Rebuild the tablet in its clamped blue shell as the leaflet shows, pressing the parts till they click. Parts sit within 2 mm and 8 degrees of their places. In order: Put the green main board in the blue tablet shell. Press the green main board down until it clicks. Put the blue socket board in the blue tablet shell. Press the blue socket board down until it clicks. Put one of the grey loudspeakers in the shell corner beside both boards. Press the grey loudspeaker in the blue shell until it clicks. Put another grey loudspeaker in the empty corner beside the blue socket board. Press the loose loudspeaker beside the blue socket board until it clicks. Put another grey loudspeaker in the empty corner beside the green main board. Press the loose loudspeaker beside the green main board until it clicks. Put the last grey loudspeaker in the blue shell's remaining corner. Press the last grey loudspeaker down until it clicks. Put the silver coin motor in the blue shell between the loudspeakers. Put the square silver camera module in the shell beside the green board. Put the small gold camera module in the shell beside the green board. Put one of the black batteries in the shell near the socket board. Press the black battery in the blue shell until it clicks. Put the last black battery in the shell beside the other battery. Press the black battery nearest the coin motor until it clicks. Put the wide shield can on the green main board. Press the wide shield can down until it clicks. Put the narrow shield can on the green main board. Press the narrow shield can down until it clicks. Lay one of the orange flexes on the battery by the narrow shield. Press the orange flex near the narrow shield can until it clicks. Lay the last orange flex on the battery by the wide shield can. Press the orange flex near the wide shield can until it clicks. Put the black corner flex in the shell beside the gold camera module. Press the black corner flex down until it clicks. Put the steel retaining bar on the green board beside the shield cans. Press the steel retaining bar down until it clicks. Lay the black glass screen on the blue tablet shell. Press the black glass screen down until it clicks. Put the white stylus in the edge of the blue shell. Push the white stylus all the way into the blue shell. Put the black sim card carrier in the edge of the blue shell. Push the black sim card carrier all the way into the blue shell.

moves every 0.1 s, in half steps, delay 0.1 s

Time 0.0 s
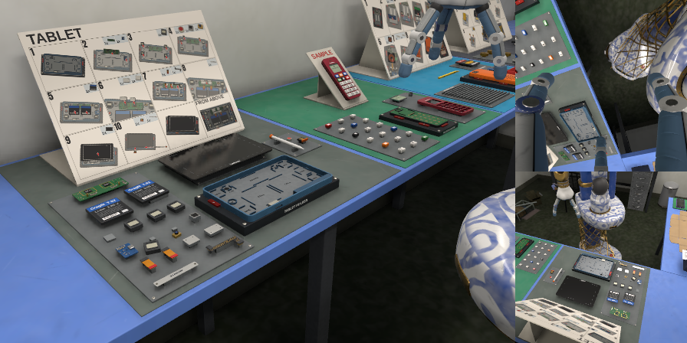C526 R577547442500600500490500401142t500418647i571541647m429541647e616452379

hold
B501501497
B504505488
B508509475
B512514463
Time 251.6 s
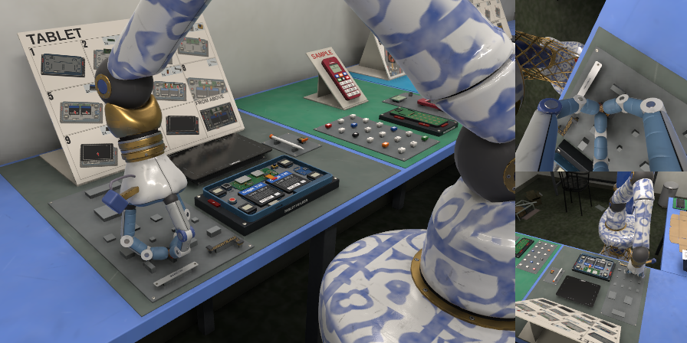C526 R470602391521595478434531569008t500488631i511506632m489505632e510488375

Rm503499499
hold
hold
hold
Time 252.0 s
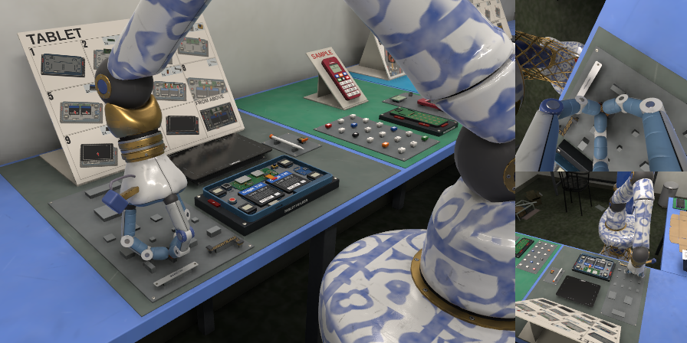C526 R470602391521595478434531569006t500490632i510505632m489505632e510488375

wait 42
R500492500
R500482500
R502466501m503499499
R504456505
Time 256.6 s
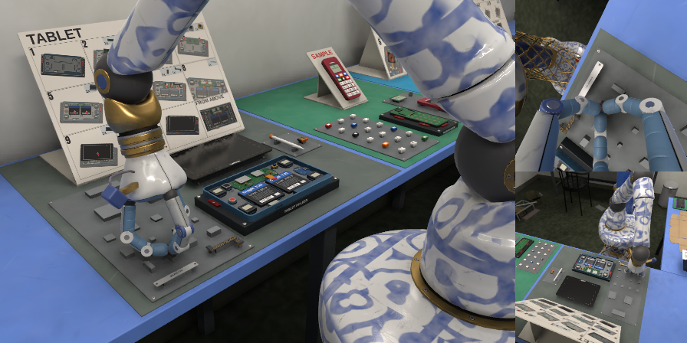C526 R470599391521595478434531569006t500490632i510505632m490505632e511486375

R511462517
R523474534t500501500
R537488558
R551496579i497499498
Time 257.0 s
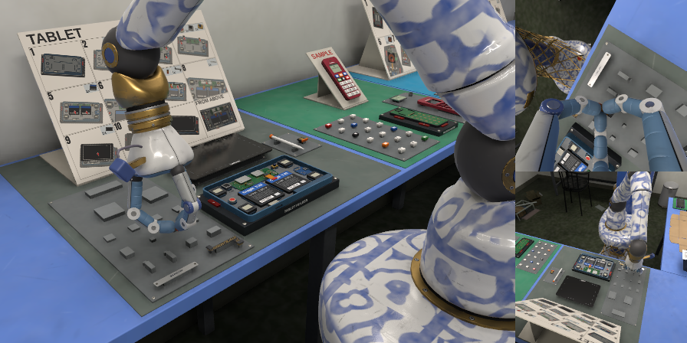C526 R475593397521595478434531569005t500491631i510505632m490505632e516483377

R562500593m503499498
R565500600
R567502601501502498500
R564502597
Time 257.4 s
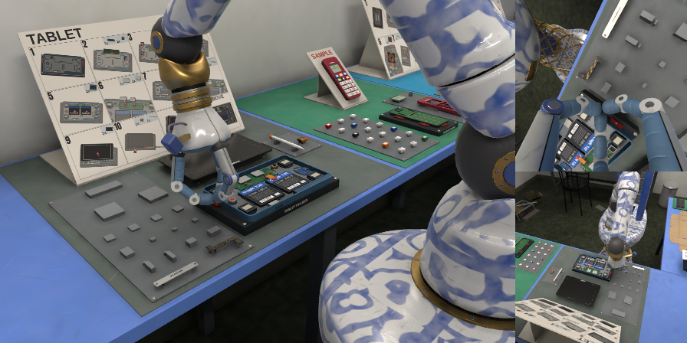C526 R488593417521595477435531569004t500492631i510505632m490505632e519483385

R558500587
R549500575
R537502558e500508522
R528504542
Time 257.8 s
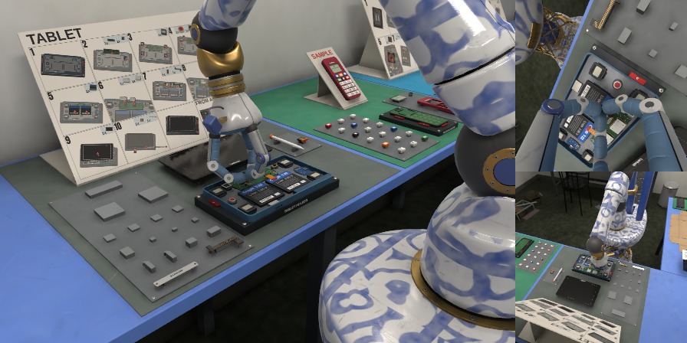C526 R499593433521595477435532569004t500492631i510505632m490505632e521485393

R516508522
R506514510
hold
hold
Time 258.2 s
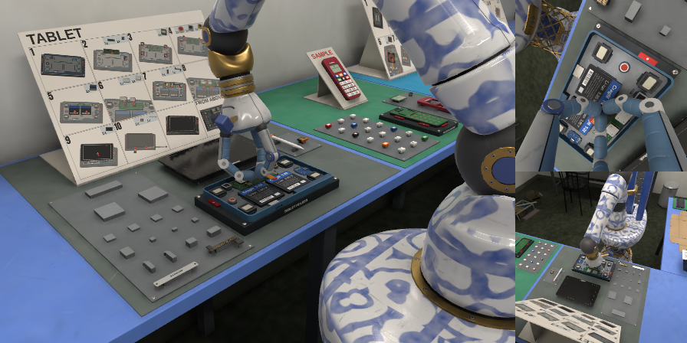C526 R501595436522595477435532569004t500492631i510505632m490505632e520486395

R501500498
hold
R500500500502502501500
R500500500505504503500
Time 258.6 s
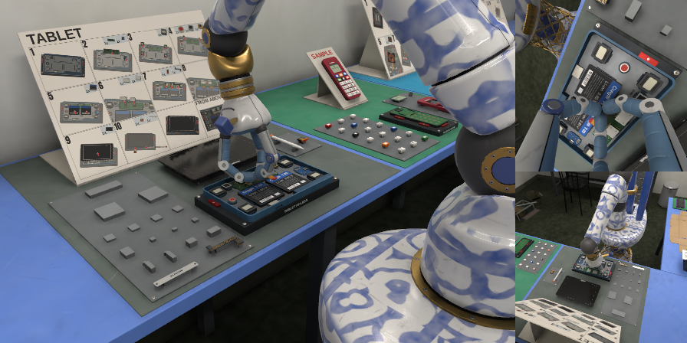C526 R501595436521595478435531570004t500492631i510505632m490505632e520486395

R500502500510504507500
R500504500514504512500
R499504502515506515500
R499506502513506514500
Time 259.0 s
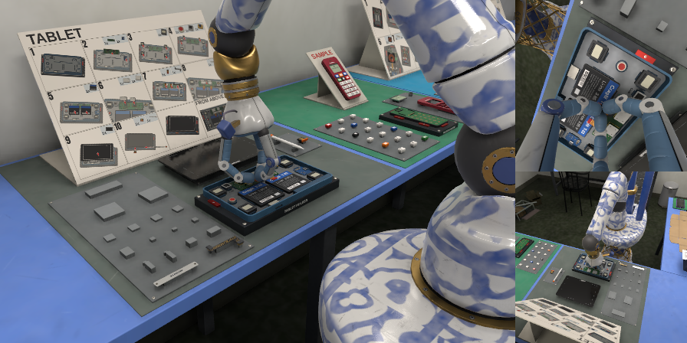C526 R501596436514598485436520574004t500492631i510505632m490504632e523482392

R500506500511504513500
R500508500509502509500
R500510500
Rt500498501i499500499m501500499
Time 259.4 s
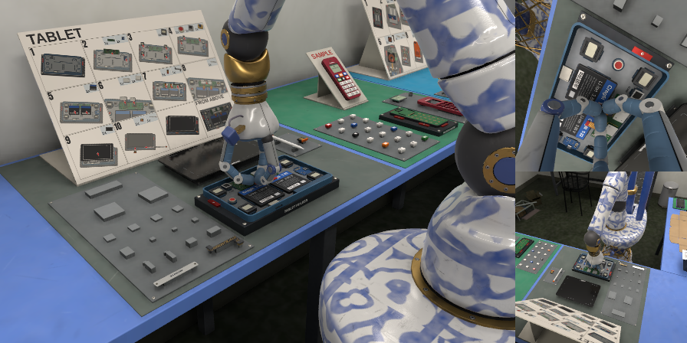C526 R500598436507599491436512576004t500492631i510505632m490504632e526480390

Rt500495501i501502500m498502500
Rt500493501i503503500m496503500
Rt500493502i504503501
Rm496503500
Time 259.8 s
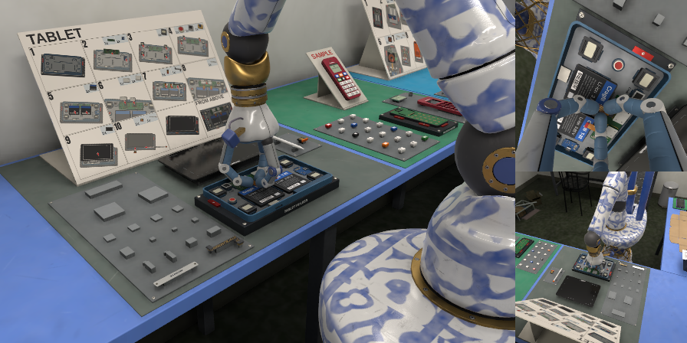C526 R500599436507599491436512576012t500486632i512507632m488507632e525481391

Ri502501500m498501500
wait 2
Rm501500500
hold
R500498500
R500494500
R500488500
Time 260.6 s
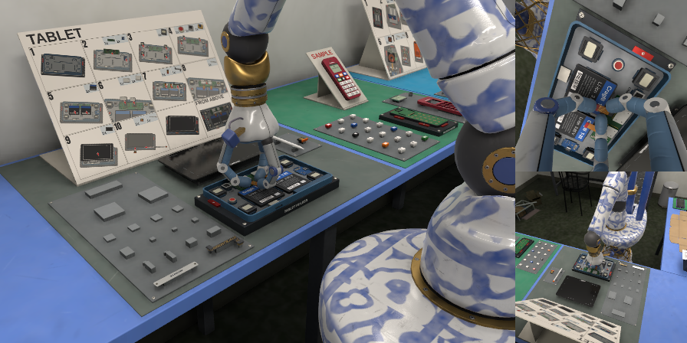C526 R500598436507599491436512576016t500484633i514508632m487508632e526480390

R500484500
R500480500
R499480502502500501500t500497499i503501500m497502500
R495482506506502505500t500492499i507504500m492504500
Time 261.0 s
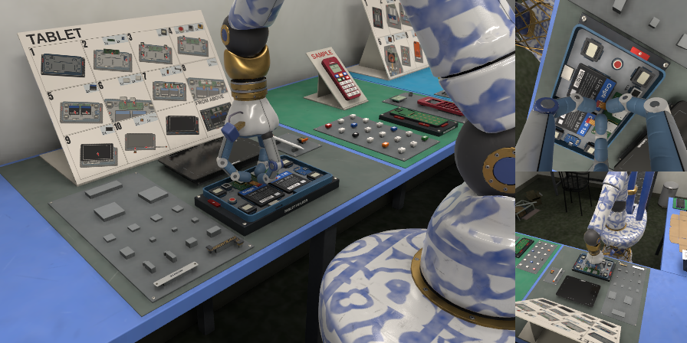C526 R500595437507599491437511576016t500484633i514508632m487508632e527479389

R493484510510502507500t500486501i512507500m488507500
R489486512511500510500t500485504i515509505m485509505
R488488514512500511500t500485508i516509511m484510511
R488490514512500511500t500487510i512507511m487507511
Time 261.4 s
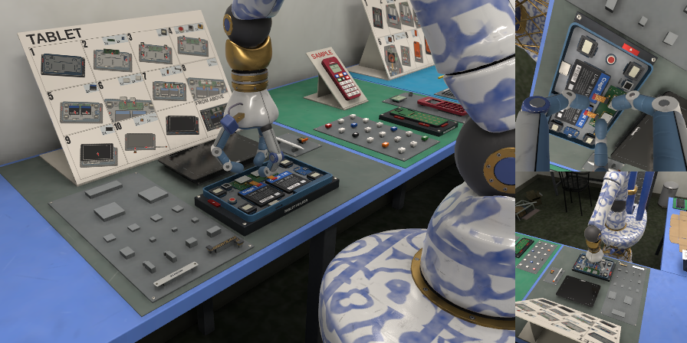C526 R499592439502600497437504577040t500471634i524514633m476514633e530477387

R488490514513500509500
R488492514515500510500t500496504
R488492514514500512500
R489492512512500511500
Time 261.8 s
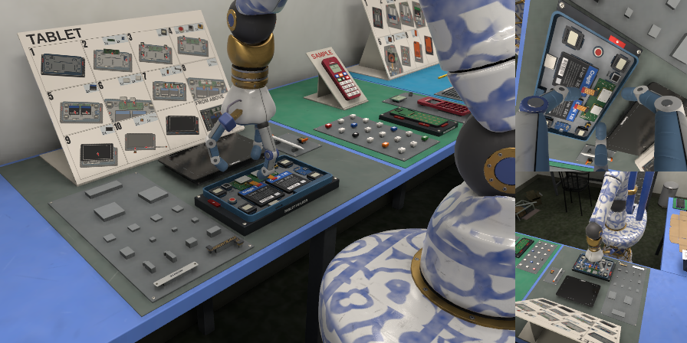C526 R496590442494600508437490577067t500459644i536521644m463521644e533475385

R488492514511500510500t500499500
R490494511510500507500
R494496508508500506500
R495496506506500505500
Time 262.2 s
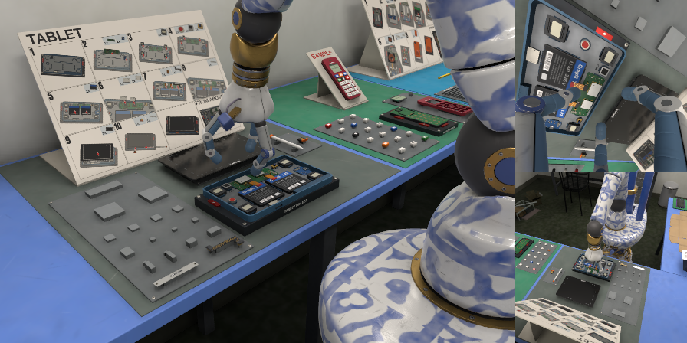C526 R493589445488598515438481576068t500458644i536521644m463521644e535474384

hold
R499498502502500501500
R500500500
hold
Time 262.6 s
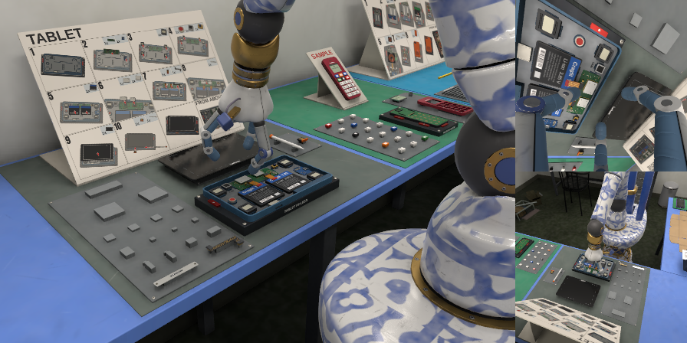C526 R493588446486597517438478575068t500458644i536521644m463521644e535474384

hold
R502510501
R502520501
R502526501
R501524498
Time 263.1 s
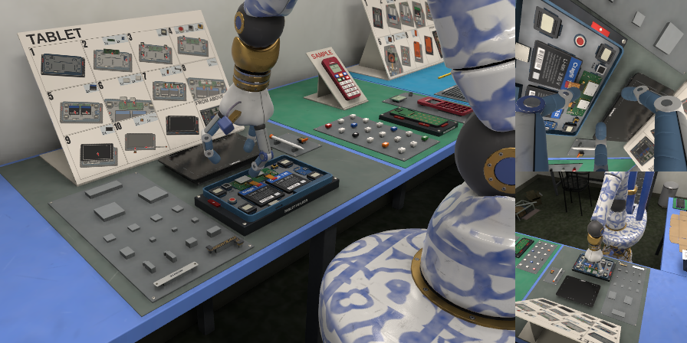C526 R493591446486597517438478575068t500458644i536521644m463521644e534475385

R500520500
R500516500
R499514502
hold
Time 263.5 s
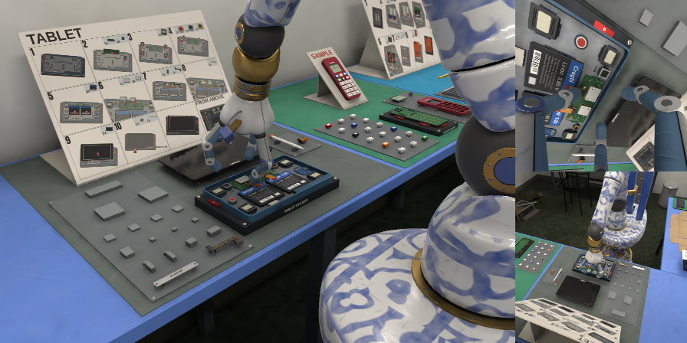C526 R493594445486598517438478575067t500460643i536521644m463521644e533475386

Rt500497502
hold
R498508504t500496502
R498498504
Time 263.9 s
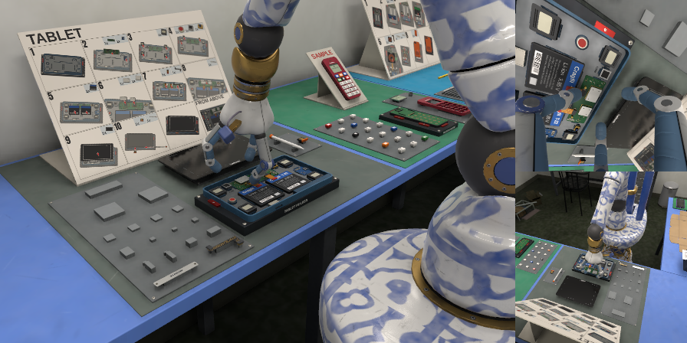C526 R493594445487598516438479576066t500460643i536521644m463521644e532476386

R498484499503500504500t500500499i498499497m503499497
R497478485501508503500t500506493i493496490m508496490
R496478464495520502500t500512489i490494489m511494489
R491490435488536501500t500512491i490494492m510494492
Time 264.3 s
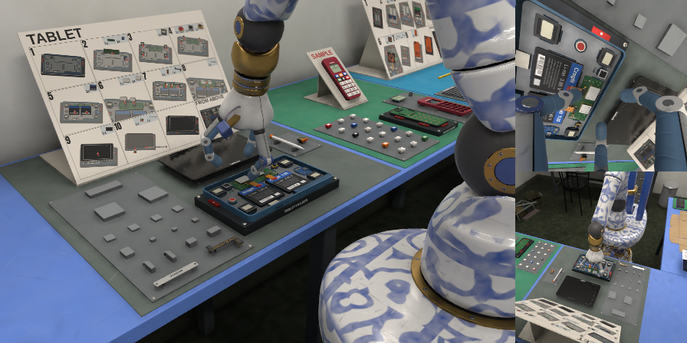C526 R492590442487598516443479580053t500465638i529517636m471517636e534474383

R489504409485550499500i491495497m509495497
R486514384483562498500t500504498i492495499m509495499
R485518374480570496500t500502499i490494499m510494499
R485516377480570494500t500504499i495497499m505497499
